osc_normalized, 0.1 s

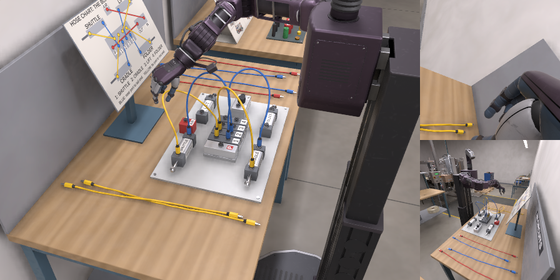R 490 60 1182, 25 8 -97, 57 80 21, 14, tips 13 20 105, 13 58 105, 6 37 62, -8 34 55, -18 33 50. Base. Camera 66 949 1839, 23 -73 -64, -95 -30 -1

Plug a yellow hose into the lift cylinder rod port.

[-0.134, 0.053, -0.070, 0.124, 0.029, 0.064, 0.64, 0.000, 0.000, 0.000, 0.000, 0.000, 0.000, 0.000, 0.000, 0.000, 0.000, 0.000, 0.000, 0.000, 0.000, 0.000, 0.000, 0.000, 0.000]
